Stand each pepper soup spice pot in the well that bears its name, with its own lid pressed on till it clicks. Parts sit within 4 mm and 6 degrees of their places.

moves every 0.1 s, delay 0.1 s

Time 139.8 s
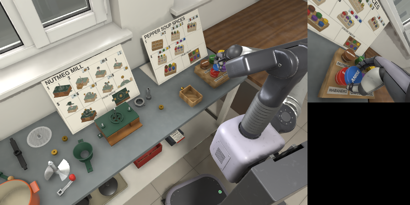C552 R592721492500600499489501599044t512512605i520569605m504568605r492536547e649659419

R550502542501509500500
R546505539501508500500
R541508535501506499500
R530511525500504499500
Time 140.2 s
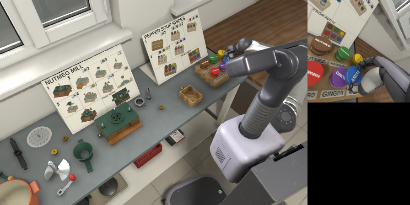C552 R609723506499600500499500600044t512512605i520569605m504568605r492536547e647660421

R520512516500503499500
R509509508
R504504503501501500500
hold
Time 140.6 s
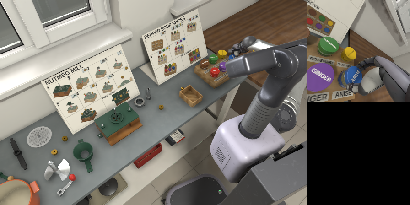C552 R616727512500600499502501600044t512512605i520569605m504568605r492536547e644662422

hold
hold
R499499499
R498501499
R498504499
